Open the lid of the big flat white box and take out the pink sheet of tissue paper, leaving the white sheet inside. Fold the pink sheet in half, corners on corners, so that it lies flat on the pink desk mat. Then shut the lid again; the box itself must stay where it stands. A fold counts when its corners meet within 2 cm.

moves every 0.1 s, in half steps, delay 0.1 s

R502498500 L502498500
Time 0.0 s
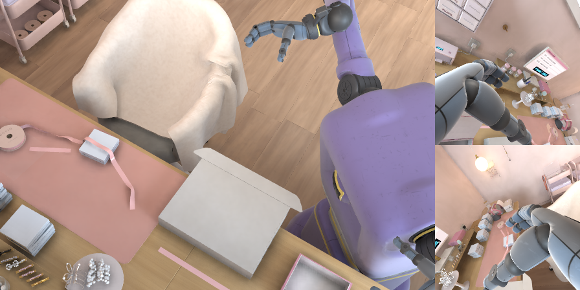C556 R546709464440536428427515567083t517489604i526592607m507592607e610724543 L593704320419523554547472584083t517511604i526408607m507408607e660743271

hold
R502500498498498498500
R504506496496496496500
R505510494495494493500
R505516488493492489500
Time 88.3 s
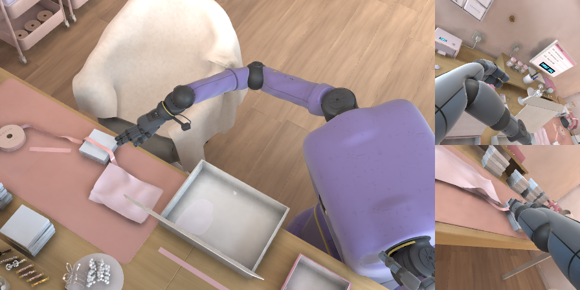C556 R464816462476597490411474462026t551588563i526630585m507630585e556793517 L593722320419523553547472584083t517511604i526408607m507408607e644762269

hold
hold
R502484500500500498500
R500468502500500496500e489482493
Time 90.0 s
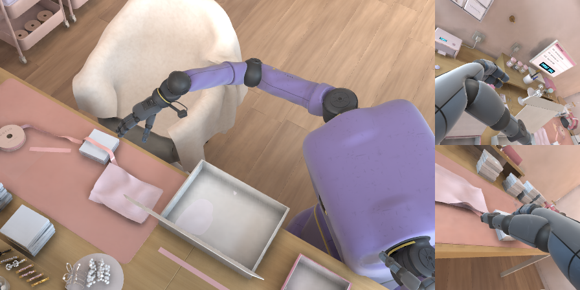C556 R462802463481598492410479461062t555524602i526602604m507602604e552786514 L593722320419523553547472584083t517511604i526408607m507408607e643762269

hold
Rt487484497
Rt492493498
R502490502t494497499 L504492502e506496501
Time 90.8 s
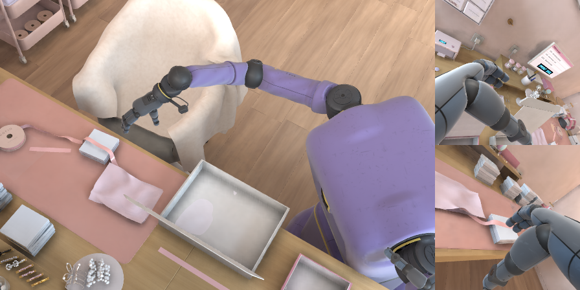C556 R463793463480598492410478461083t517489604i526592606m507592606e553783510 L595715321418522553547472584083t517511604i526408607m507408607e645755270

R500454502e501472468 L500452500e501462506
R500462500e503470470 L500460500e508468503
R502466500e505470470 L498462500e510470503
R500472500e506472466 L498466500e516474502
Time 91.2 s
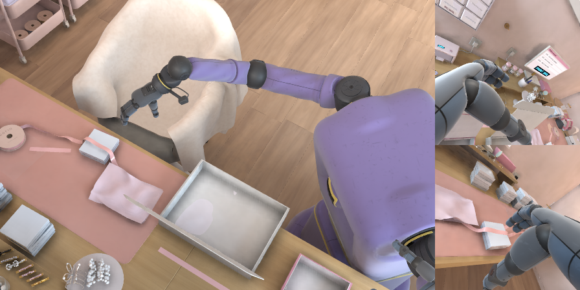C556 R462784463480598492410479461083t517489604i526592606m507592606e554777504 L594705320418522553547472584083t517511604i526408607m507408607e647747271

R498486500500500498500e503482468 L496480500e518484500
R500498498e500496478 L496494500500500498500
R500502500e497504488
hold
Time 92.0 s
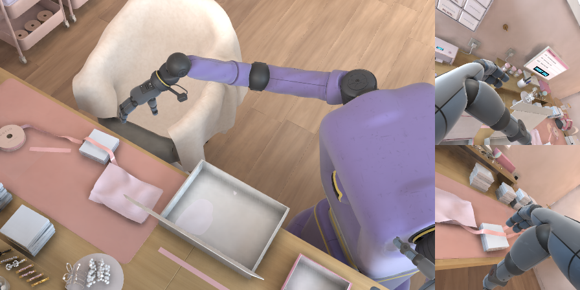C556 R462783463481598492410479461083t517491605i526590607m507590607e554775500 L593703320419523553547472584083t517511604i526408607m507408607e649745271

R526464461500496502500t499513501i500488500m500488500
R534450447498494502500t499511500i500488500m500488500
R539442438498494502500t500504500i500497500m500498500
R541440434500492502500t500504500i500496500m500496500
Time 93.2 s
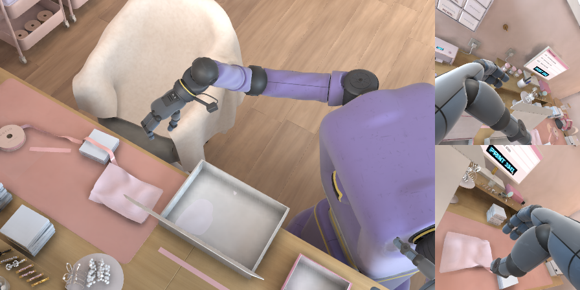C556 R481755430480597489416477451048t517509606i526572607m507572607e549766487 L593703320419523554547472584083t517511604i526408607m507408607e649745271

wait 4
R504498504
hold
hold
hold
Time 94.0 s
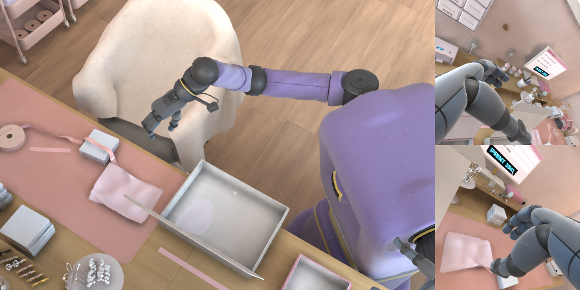C556 R481755430480597489416477451048t517509606i526572607m507572607e549766487 L593703320419523553547472584083t517511604i526408607m507408607e649745271

R508488485502498502500
R514480463504494504500
R521468436507488507500
R527460416511486509500
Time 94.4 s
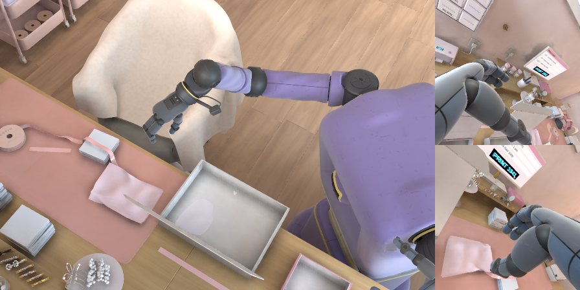C556 R483751422478597491419476446048t517509606i526572607m507572607e548763482 L593703320419523553547472584083t517511604i526408607m507408607e649745271

R532454407511484511500
R532456409511482511500
R532456409511482511500
R532454409511484511500
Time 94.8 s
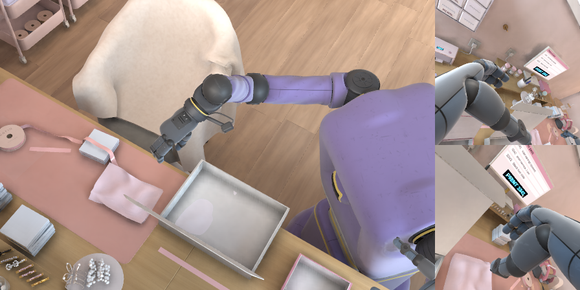C556 R489742402471596496429476434048t517509606i526572607m507572607e547754468 L593703320419523553547472584083t517511604i526408607m507408607e649745271

R532454409513484511500
R530456409511484509500
R528462410509486509500
R524470410509486509500e531440431
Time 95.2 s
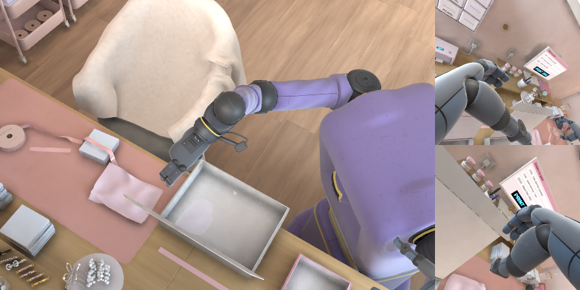C556 R495733381464593501439477424048t517509606i526572607m507572607e551743451 L593704320419523553547472584083t517511604i526408607m507408607e649745271

R513486413e537438437
R503500418502496502500e545442434
R495516431e545462434
R491524449e540478442
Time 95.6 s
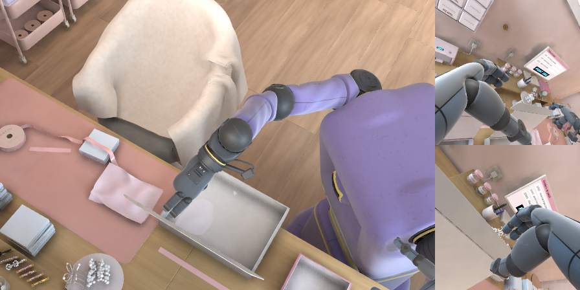C556 R495733363462592503442479421048t517509606i526572607m507572607e560731437 L593704320419523553547472584083t517511604i526408607m507408607e648745271

R489536473e519502468
R489542493e496518496
R492542501e489522509
R494528503e494516503
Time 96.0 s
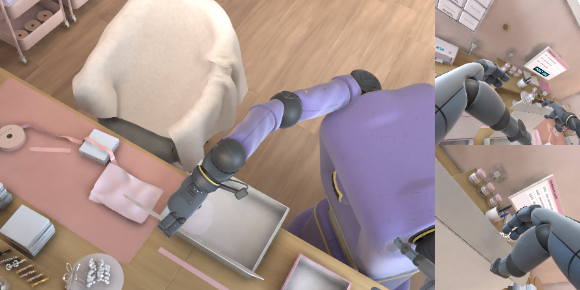C556 R492742359462592503442478421048t517509606i526572607m507572607e560732434 L593704320419523554547472584083t517511604i526408607m507408607e648744271

R500510504e498508498
Re502504500
hold
R504498504
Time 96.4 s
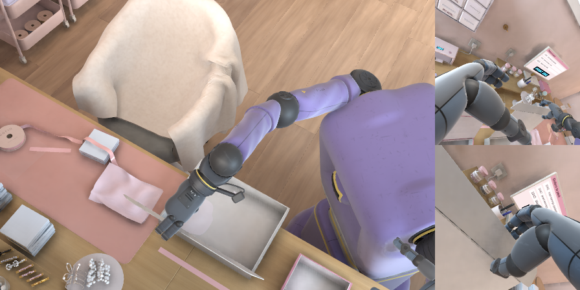C556 R492743358462592502442478421048t517509606i526572607m507572607e560733435 L593703320419523554547472584083t517511604i526408607m507408607e649744271

Rt500504500i500495500m500495500
R505498507
R507496509t500504500i500495500m500495500
R507498513t500504500i500495500m500495500
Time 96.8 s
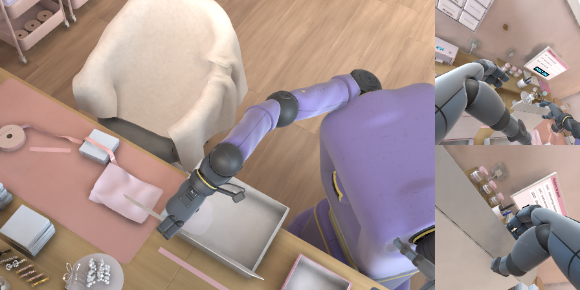C556 R492744359462592502442478421040t517512606i526568607m507568607e559733436 L593704320419523554547472584083t517511604i526408607m507408607e649744271

R507500513t500504500i500495500m500495500e493496513
R507500511t500504500i500495500m500495500e495492512
R507496511t500504500i500495500m500495500e497494512
R507496509t500504500i500495500m500495500e499494510
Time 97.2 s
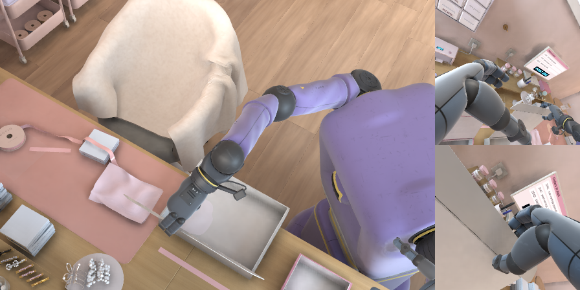C556 R493744361462592502442478421030t517516606i526562607m507562607e557732440 L593704320419523554547472584083t517511604i526408607m507408607e649744271

R507496511t500504500i500494500m500494500
R507498509t500505500i500494500m500494500
R507498511t500505500i500494500m500494500
R507498511t500505500i500494500m500494500e499492512
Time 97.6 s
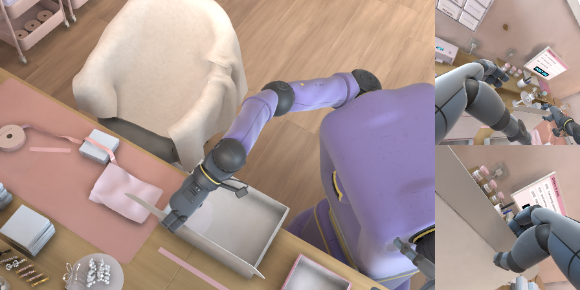C556 R494744362462592502442478421018t517521606i526555607m507555607e556731443 L593704320419523554547472584083t517511604i526408607m507408607e649744271

R507498511t500505500i500494500m500494500
R507498509t500505500i500494500m500494500
R505500509t500506500i500494500m500494500
R505498509t500506500i500494500m500494500
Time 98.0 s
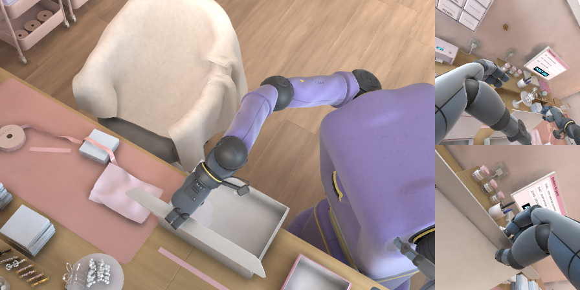C556 R495744363462592502442478421006t517527606i526548607m507548607e556730446 L593704320419523554547472584083t517511604i526408607m507408607e649744271

Rt500506500
Rt500503499i500498499m500498499
Rt500504498i500497497
R502500502t500503498m500498498
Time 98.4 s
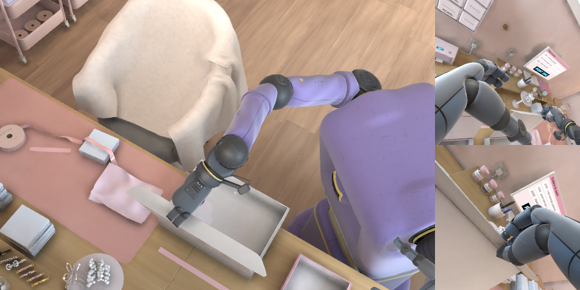C556 R495744364462592502442478421001t517530606i526547607m507547607e556729446 L593704320419523554547472584083t517511604i526408607m507408607e649744271

R504498504i500497498
R512496519496498502500
R522494539490498503500
R532496558486500503500
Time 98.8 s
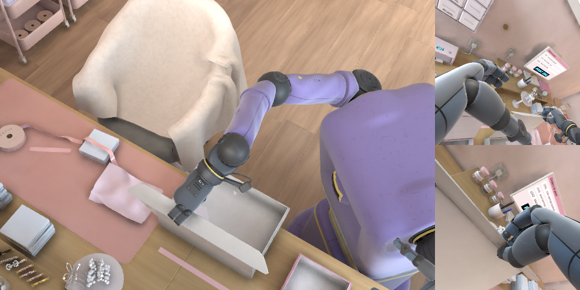C556 R497743367460592498443474422000t517530605i526546606m507546606e553730454 L593704320419523554547472584083t517511604i526408607m507408607e649744271

R539498568483500504500e479508604
R542502575481498504500e486510611
R548508583479498504500e492522616
R553514590479496504500
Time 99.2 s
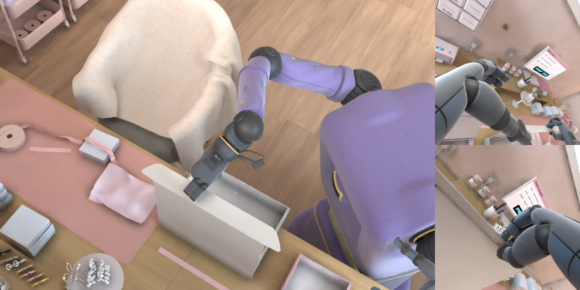C556 R506743382456589485445460426001t517530605i526547606m507547606e550732478 L593703320419523554547472584083t517511604i526408607m507408607e649745271

R556524594477496506500
R555534592477496506500
R553544590477496506500
R551550586477494506500
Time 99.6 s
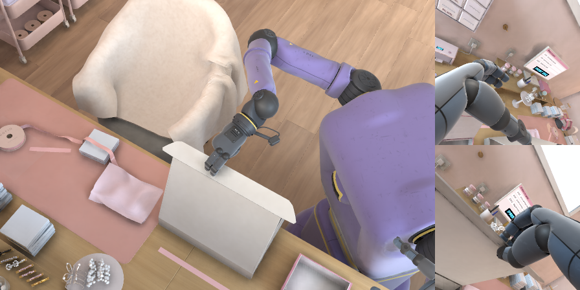C556 R518749402452582468450445433001t517530605i526546606m507546606e555743505 L593703320419523554547472584083t517511604i526408607m507408607e649745271

R550558582477494506500
R548564577477494508500e566566601
R545570573477494508500e577564595
R541574565477494508500e580562581
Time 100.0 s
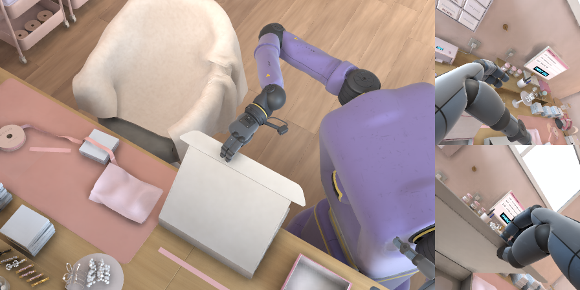C556 R528763418449572453456431442000t517530605i526546606m507546606e569758527 L593703320419523554547472584083t517511604i526408607m507408607e649745271

R533570552481494508500
R526560539483494508500
R521556534485496506500 L502498500
R517554528487496505500
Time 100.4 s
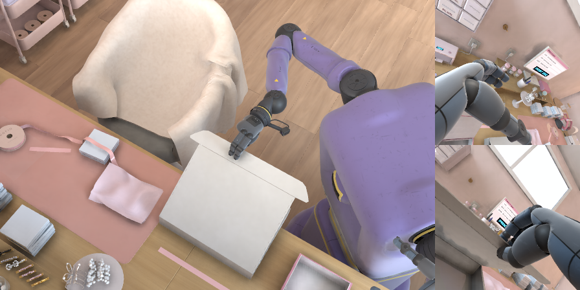C556 R534777427447562442462422451000t517530605i526545606m507545606e583767537 L593703320419523554547472584083t517511604i526408607m507408607e649745271

R514554522487496505500
R512554519487496507500
R510554519489496507500
R508556515489498507500
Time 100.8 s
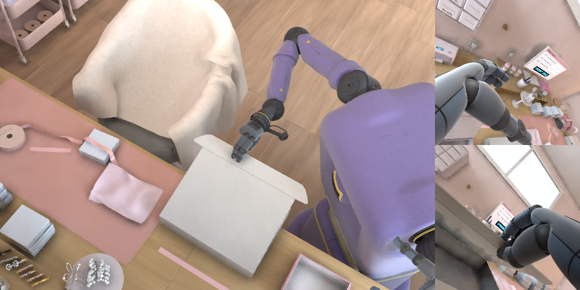C556 R536789432447554435468416457000t517530605i526545606m507545606e591774540 L593703320419523554547472584083t517511604i526408607m507408607e649745271

R509558513487498507500e517538496
R507558511487496507500
R505554507489496507500
R504544504491496505500
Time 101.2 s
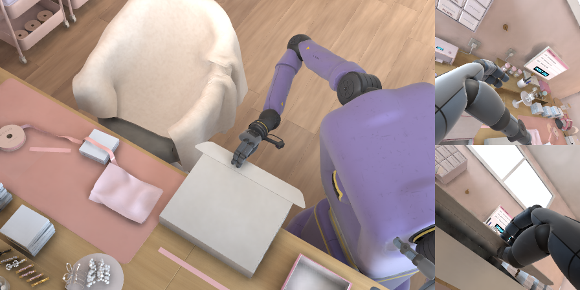C556 R537802434445545429473411464000t517530605i526545606m507545606e594782539 L593703320419523554547472584083t517511604i526408607m507408607e649745271

R504530502494496503500
R504514502496498502500
R504504500
hold
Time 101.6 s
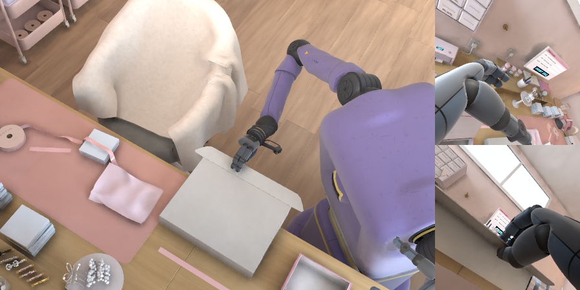C556 R538807434446542427475409467000t517530605i526546606m507546606e594785538 L593703320419523554547472584083t517511604i526408607m507408607e649745271

R502498500
hold
Rt501502500i500499500m500500501
Rt500501500i500499500m500499500
Rt500498500i500502500m500502500
Rt500496500i500504500m500504500
Rt500492500i500510500m500511500
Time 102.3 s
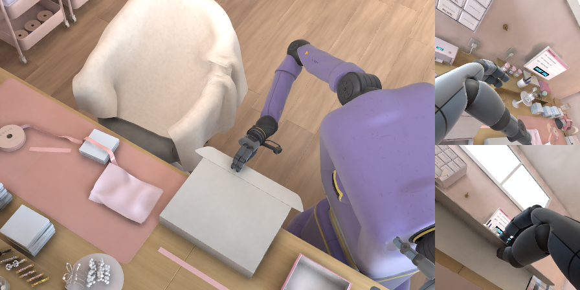C556 R538807434446542427475409466002t517529605i526547606m507547606e594785538 L593703320419523553547472584083t517511604i526408607m507408607e649745271

Rt500494500i500509500
Rt500498500
hold
hold
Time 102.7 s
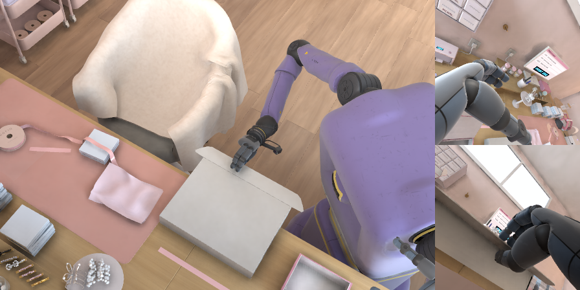C556 R538807434446542427475409466017t517524605i526557606m507557606e594785538 L593703320419523553547472584083t517511604i526408607m507408607e649745271

hold
R507496509t500495500i500505500m500505500
R514496520t500483500i500517500m500515500
R523496535t500474500i500525500m500524500
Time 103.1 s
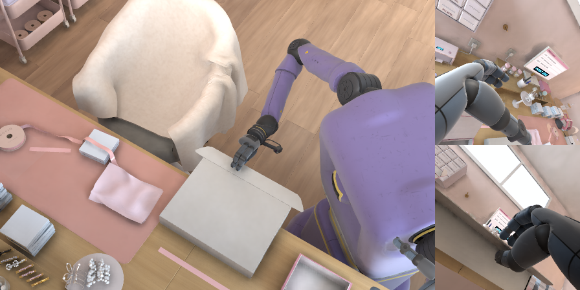C556 R539806436446542427475409466028t517519606i526562607m507562607e595783539 L593703320419523554547472584083t517511604i526408607m507408607e649745271

R527494545i500521500m500521500
R527486553502502498500
R524478557507502495500
R516462560513504489500
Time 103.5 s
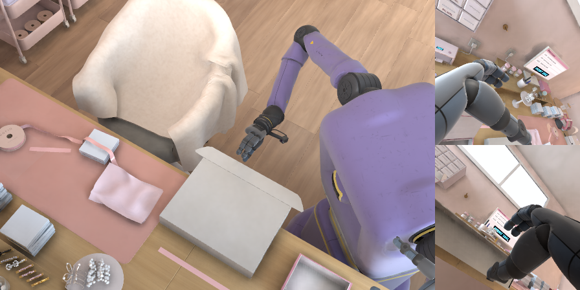C556 R544804447446545429473411464069t517498605i526583607m507583607e600768545 L593703320419523554547472584083t517511604i526408607m507408607e649745271

R508452559517506488500
R505458547515504490500
R503470530511504493500
R501484514504502496500
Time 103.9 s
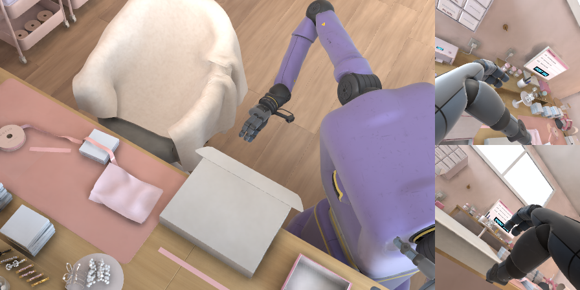C556 R545796458447556436464417456070t517497605i526583607m507583607e605746548 L593703320419523553547472584083t517511604i526408607m507408607e649745271

R501492506
R502496502500500500500
R502498500
hold
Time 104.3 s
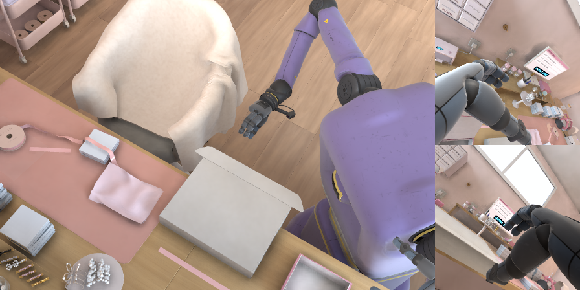C556 R545795458448557437463418456070t517497605i526583607m507583607e605745547 L593703320419523553547472584083t517511604i526408607m507408607e649745271

hold
hold
hold
hold
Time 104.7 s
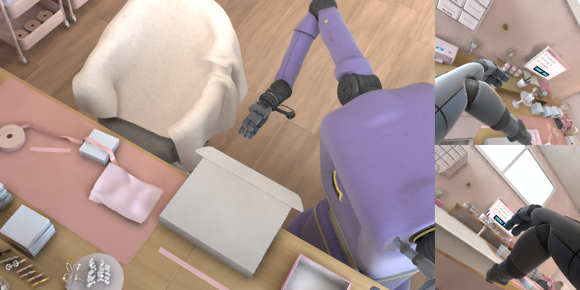C556 R545795458448557437463418456070t517497605i526583607m507583607e605745547 L593703320419523554547472584083t517511604i526408607m507408607e649745271

hold
hold
hold
hold
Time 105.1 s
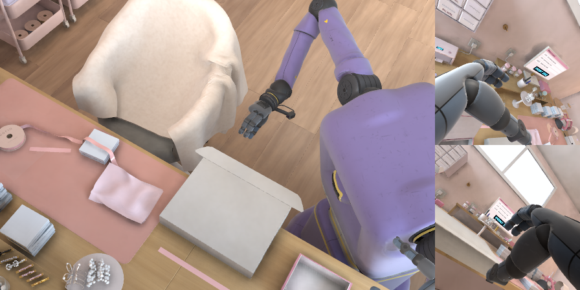C556 R545795458448557437463418456070t517497605i526583607m507583607e605745547 L593703320419523554547472584083t517511604i526408607m507408607e649745271

done
